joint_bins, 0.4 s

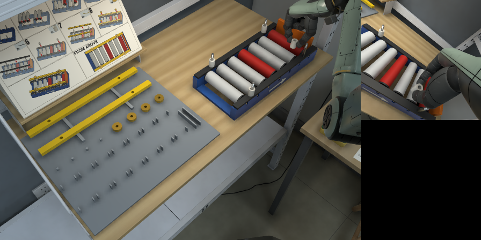R joints 20 17 105 30 -98 -44, 606 -74 146, -1 1 -100, 82 57 0, 4, tips 20 39 148, 22 71 150, 8 54 76, -14 52 68. Torso joints 790. Base. Camera -195 378 855, 60 -7 -80, -12 -99 -1

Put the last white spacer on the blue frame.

144 143 102 134 131 110 0 128 128 128 128 128 128 128 128 128 128 128 128 128 128 128 128
